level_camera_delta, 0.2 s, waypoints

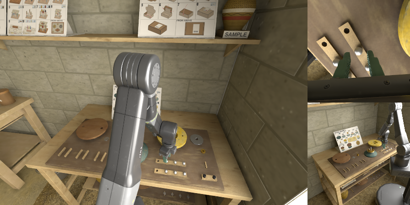R 75 667 448, 0 100 0, 54 0 84, 32. Base. Camera 730, 0 54 84, 100 0 0

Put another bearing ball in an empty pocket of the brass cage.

R500517500500500500500 B500500500
